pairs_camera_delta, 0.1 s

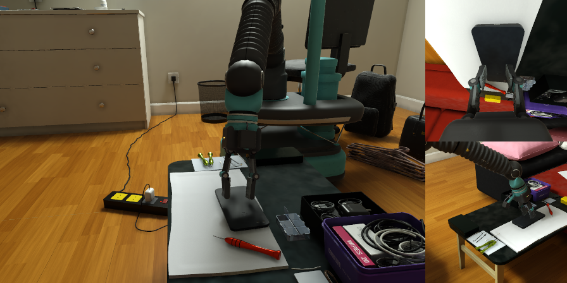R 54 104 646, -5 100 1, 98 5 20, 39. Camera 350, -2 -95 -32

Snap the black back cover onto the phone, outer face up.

position x=+2 y=+8 z=-9 rotation rx=-3.4 ry=-0.3 rz=+1.1 grip=-39
